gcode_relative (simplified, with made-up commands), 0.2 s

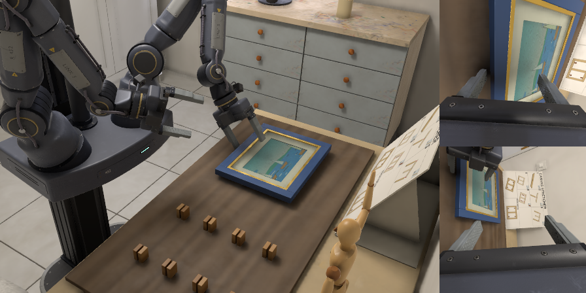R 373 60 220, 69 66 -28, 34 4 94, 110. L 410 259 62, 57 7 -82, 81 9 58, 90. Base. Camera 1031 -652 794, -52 64 -56, 78 63 1

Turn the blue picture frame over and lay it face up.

T1 G91 G1 X-0.3 Y0.0 Z0.1
T2 G91 G1 X-11.7 Y6.1 Z24.4 A-0.1 B0.7 C0.0 S110.0
